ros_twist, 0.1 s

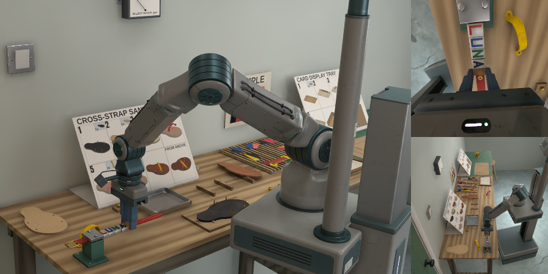R 466 264 71, 0 1 -100, 97 -25 0, 27. Base. Camera -523 1420 837, 51 -80 -32, -83 -55 4

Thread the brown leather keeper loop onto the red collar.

twist: {linear: {x: 0.000, y: 0.000, z: 0.000}, angular: {x: -0.02, y: 0.01, z: 0.00}}
gripper: {position: 0.041}
cmd_vel: {linear: {x: 0.000, y: 0.000}, angular: {z: 0.00}}
